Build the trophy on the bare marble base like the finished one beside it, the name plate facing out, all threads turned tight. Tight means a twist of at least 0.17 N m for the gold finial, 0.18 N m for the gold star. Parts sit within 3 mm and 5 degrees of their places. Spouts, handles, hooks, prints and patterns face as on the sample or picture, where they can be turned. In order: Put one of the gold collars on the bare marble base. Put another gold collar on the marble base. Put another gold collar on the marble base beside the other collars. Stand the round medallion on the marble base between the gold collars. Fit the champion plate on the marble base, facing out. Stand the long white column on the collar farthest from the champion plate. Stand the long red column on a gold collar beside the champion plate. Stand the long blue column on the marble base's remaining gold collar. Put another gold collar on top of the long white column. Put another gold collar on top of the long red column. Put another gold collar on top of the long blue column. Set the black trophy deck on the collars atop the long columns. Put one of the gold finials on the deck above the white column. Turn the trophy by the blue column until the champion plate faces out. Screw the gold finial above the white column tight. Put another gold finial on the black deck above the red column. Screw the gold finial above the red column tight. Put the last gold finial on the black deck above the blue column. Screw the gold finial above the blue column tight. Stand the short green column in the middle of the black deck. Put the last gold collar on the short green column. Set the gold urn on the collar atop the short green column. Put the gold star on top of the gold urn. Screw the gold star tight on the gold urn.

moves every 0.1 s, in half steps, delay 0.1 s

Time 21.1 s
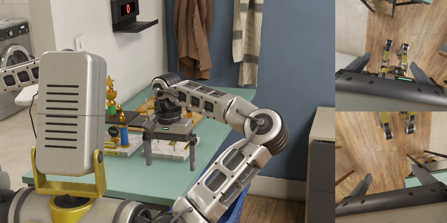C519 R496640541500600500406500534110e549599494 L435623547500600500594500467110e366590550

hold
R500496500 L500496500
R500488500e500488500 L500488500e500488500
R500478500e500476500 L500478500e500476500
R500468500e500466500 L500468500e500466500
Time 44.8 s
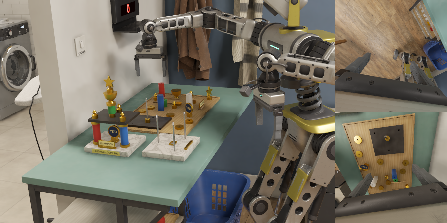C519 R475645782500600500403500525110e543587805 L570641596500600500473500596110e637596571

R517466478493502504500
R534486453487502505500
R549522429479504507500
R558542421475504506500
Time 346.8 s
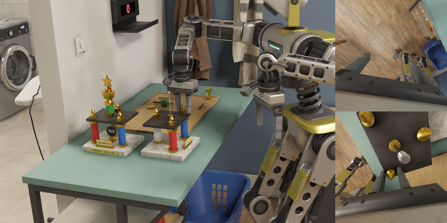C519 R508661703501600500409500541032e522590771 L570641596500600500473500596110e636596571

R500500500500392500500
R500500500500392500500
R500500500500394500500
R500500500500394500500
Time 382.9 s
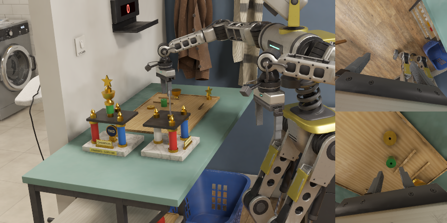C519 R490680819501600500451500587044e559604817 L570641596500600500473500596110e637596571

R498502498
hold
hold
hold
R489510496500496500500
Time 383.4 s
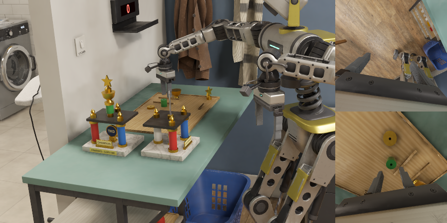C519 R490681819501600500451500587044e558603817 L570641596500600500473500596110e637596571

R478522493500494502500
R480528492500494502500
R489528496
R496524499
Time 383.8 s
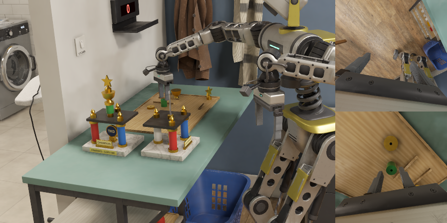C519 R486685818500600500448500586044e554605814 L570641596500600500473500596110e637596571

R500518500
R500510500
hold
R500500500
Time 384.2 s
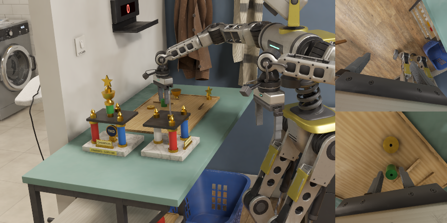C519 R486689818500600500448499586044e553607813 L570641596500600500473500596110e637596571

R500500500500500500460
R500500500500500500460
R500500500500500500460
R500500500500500500490
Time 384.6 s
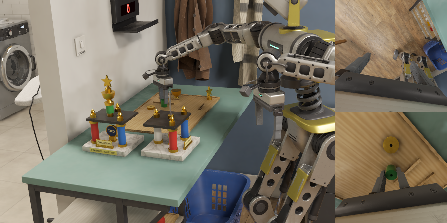C519 R486689818500600500448499586028e553607813 L570641596500600500473500596110e637596571

R500500500500500500490
R500500500500500500490
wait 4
R500470500
R501440496
R503416477
R504410456
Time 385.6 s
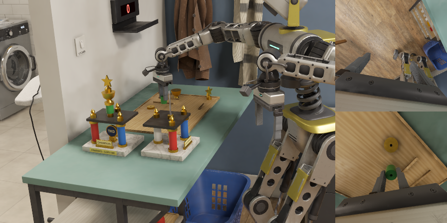C519 R486682817499600500448499585028e555605815 L570641596500600500473500596110e636596571

R505420433
R507438414
R506450402498500498500
R507454398
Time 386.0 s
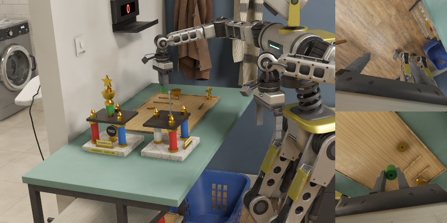C519 R487665804499600501448499586028e558601817 L570641596500600500473500596110e636596571

R509456395
R509456397
R507456398e464490479
R507458398e459488473
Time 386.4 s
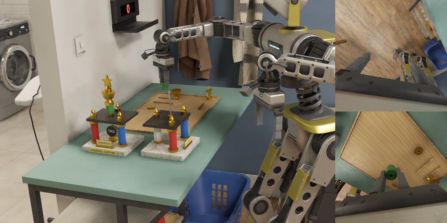C519 R489655781499600500448500586028e553600814 L570641596500600500473500596110e636596571

R507456396e456490467
R507456398e450492462
R507456398e453486455
R509458397
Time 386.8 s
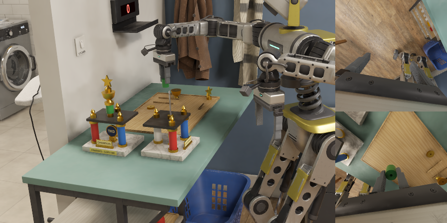C519 R490646759500600500448500586028e544598807 L570641596500600500473500596110e636596571

R509456397
R507456398
R507456398
R507456398
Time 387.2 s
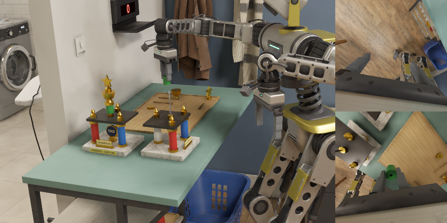C519 R492636737500600500448500586028e533595795 L570641596500600500473500596110e636596571

R507456398
R507456398e467466417
R509456397e474452412
R508458400e482452412
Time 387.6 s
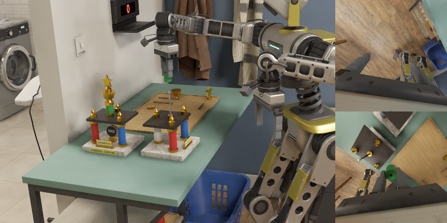C519 R494627714500600500448500586028e524589778 L570641596500600500473500596110e636596571

R506474408
R504496421
R503520452
R502534481
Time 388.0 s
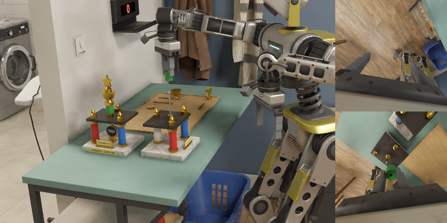C519 R495621694500600500448500586028e521582760 L570641596500600500473500596110e636596571

R500532498
R500524502
R500512500
R500504500
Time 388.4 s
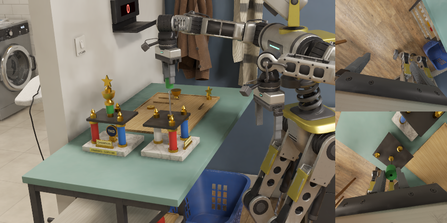C519 R496627692500600500448500586028e520585759 L570641596500600500473500596110e636596571

hold
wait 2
R498504498
R496508499502500500500
R496512499
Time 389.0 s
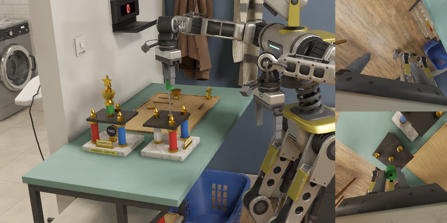C519 R496628692500600500448500586028e520586759 L570641596500600500473500596110e636596571

R498516500
R500518500
R500524500
R500536500
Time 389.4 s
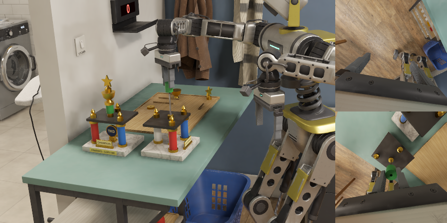C519 R495631692500600500448500586028e520587758 L570641596500600500473500596110e637596571

R500548500
R500578500
R498590500
R500562500
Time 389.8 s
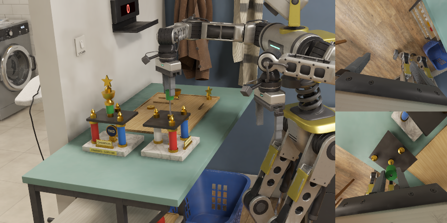C519 R495641692500600501448499586029e519592759 L570641596500600500473500596110e637596571

R500550500
R498536500
R498520500
R500508500
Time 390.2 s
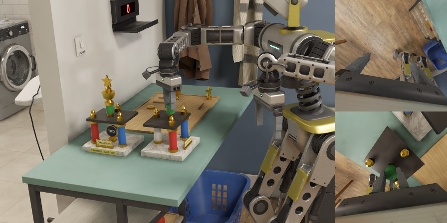C519 R495653692500600501448500586028e519597760 L570641596500600500473500596110e637596571

hold
hold
hold
R500498500500500500515
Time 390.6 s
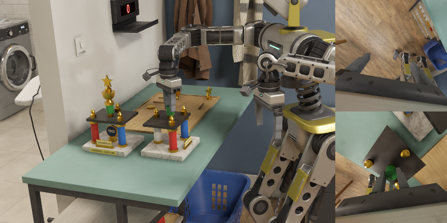C519 R495654692500600500448500586028e519598760 L570641596500600500473500596110e636596571

hold
hold
hold
R500496500
R500472500
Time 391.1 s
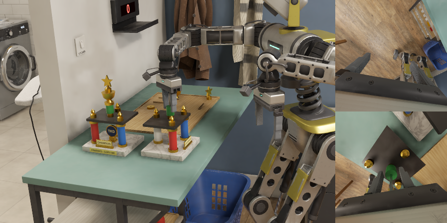C519 R495654692500600500448500586043e519598760 L570641596500600500473500596110e636596571

R500444500
R499418504
R497406513498500502500
R489420543497500505500
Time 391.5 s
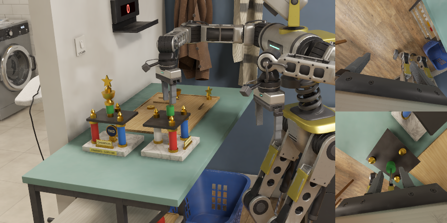C519 R495643692500600500448500586043e519593760 L570641596500600500473500596110e636596571

R484446575497500507500
R479476597495500507500
R477496604494500508500
R477510606494500510500
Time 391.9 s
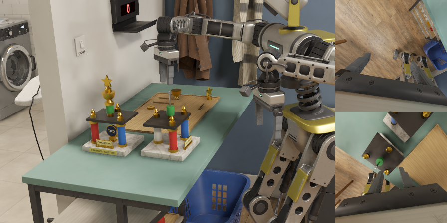C519 R492630706495600498448500586043e523588773 L570641596500600500473500596110e637596571

R477514606496500509500
R477518604496500509500
R477522604496500509500e553512578
R476526602494500510500
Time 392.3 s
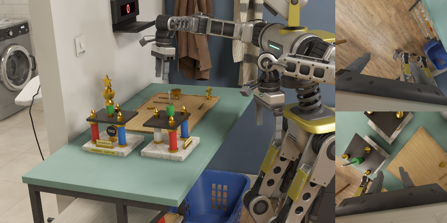C519 R487633729488599493448499586043e532592793 L570641596500600500473500596110e637596571

R478528601494500510500
R478532601495500507500
R478536600495500507506
R477540598496500509500
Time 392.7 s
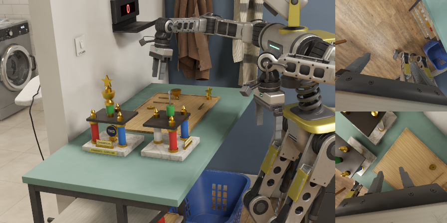C519 R482639752482598489448500585043e544596807 L570641596500600500473500596110e637596571

R479544597496500509500
R479544597494500510500
R479544595494500510500
R479544595496500509500
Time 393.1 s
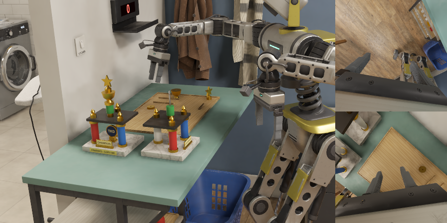C519 R477648773475596485448500585049e555599815 L570641596500600500473500596110e637596571

R479544597496500509500
R479544597496500509500
R481546595495500507500
R480554585495500507500
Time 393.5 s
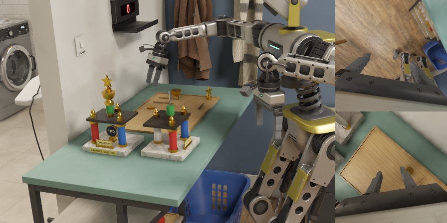C519 R473658794469593482448499585049e560600818 L570641596500600500473500596110e637596571

R482562574495500507500
R488570554497500507500
R493574532
R497562515e479512488
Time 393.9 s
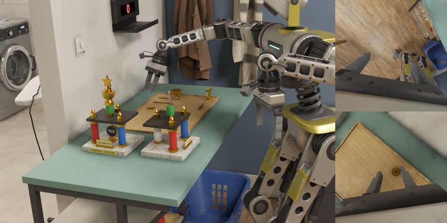C519 R469671810464591478448500585049e558603817 L570641596500600500473500596110e637596571

R499544504
R500528500
R502522500
R500512500
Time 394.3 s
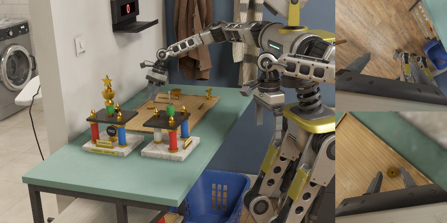C519 R469682812464591479448500585049e555605815 L570641596500600500473500596110e637596571

hold
hold
hold
R500514498
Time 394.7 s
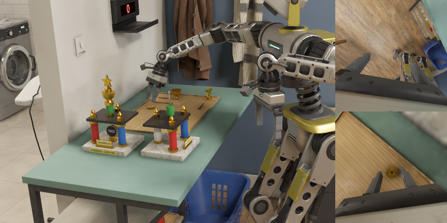C519 R469684812464591479448499585049e555606815 L570641596500600500473500596110e637596571

R502528498498502500500
R502532500
R502528502
R500522500
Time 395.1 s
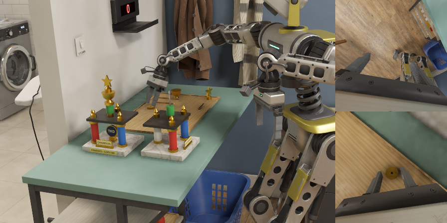C519 R469689812464591478449500586049e554608814 L570641596500600500473500596110e637596571

R500516500
R500508500
hold
hold
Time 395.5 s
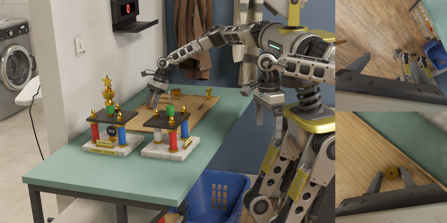C519 R469692812464591478449500586049e553610813 L570641596500600500473500596110e637596571

R500500500500500500460
R500500500500500500460
R500500500500500500461
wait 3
R500472498
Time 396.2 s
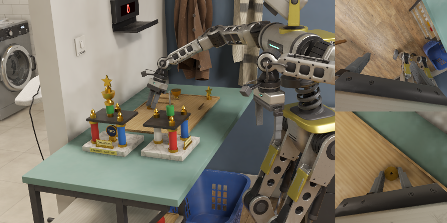C519 R469692812464591478449500586036e553610813 L570641596500600500473500596110e637596571

R501442494
R506418480
R509410461
R512420436
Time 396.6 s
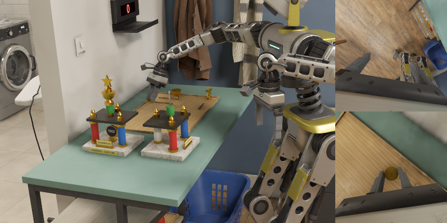C519 R470681810463591478449500586036e557605816 L570641596500600500473500596110e637596571

R516436416
R519448405
R521454403
R520456401
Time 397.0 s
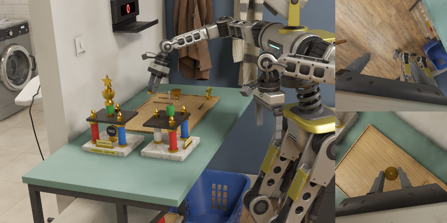C519 R473666793463591479449500586036e562601819 L570641596500600500473500596110e637596571

R520456401
R520456401
R520456399
R520456401
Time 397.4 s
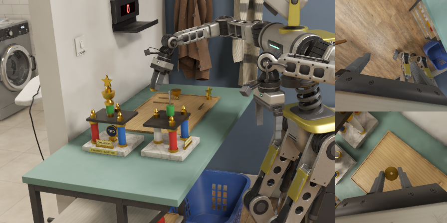C519 R477656772463590478449500586036e561600818 L570641596500600500473500596110e637596571

R520456401e461492480
R520456401e455488475
R520456401e450490468
R520458401e448490461
